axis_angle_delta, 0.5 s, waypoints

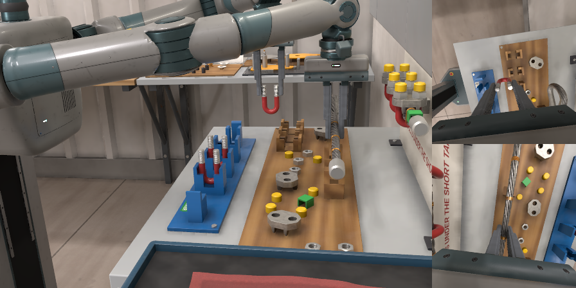R 779 50 104, 0 0 -100, -100 -6 0, 16. L 602 271 146, 1 0 -100, 100 6 1, 46. Camera 818 -1006 447, -27 91 -33, 96 26 -6

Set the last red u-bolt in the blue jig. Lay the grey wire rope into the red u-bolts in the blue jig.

right position: -0.1 0.0 0.4; rotation: -0.83 -0.53 0.17 0.3; gripper: 0.0
left position: -7.6 -12.8 0.5; rotation: -0.74 0.67 -0.02 0.5; gripper: 3.6
